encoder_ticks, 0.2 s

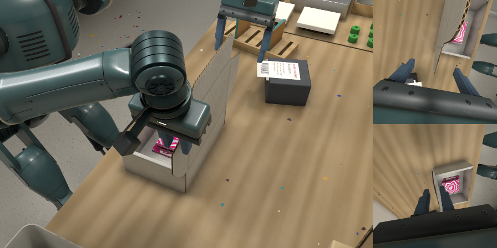R joints 109 26 -93 59 -64 97 -58, 565 -153 213, -5 26 -96, -100 -8 3, 24. L joints 104 32 -81 71 107 -99 -43, 544 154 214, 0 -25 -97, -100 -7 2, 91. Torso joints 294. Base. Camera 777 -486 660, -35 61 -71, 87 50 0
3286,2348,992,2715,1319,3157,1384,24,3228,2411,1121,2851,3269,923,1563,91,294,0,0,2048

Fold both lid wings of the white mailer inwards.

3268,2358,989,2744,1311,3132,1395,24,3207,2413,1119,2869,3258,943,1570,51,294,0,0,2048
